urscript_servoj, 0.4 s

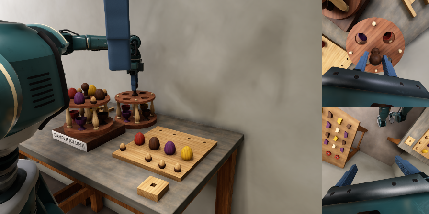R joints 6 134 27 111 -37 98 -146, 297 -291 456, 0 0 -100, 0 100 0, 110. L joints 76 94 -77 85 -89 89 157, 338 609 176, 0 0 -100, 22 97 0, 40. Torso joints 460. Base. Camera 303 -603 492, 12 94 -33, 99 -13 -1
servoj([0.1019, 2.3411, 0.4645, 1.9402, -0.6410, 1.7033, -2.5517]) # right
rq_move(0) # right
servoj([1.3246, 1.6478, -1.3494, 1.4796, -1.5530, 1.5522, 2.7486]) # left
rq_move(163) # left
set_torso([0.460])
set_base([0.000, 0.000, 0.0000])

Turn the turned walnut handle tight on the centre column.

servoj([1.3239, 1.6477, -1.3483, 1.4798, -1.5531, 1.5518, 2.7650]) # left
rq_move(204) # left
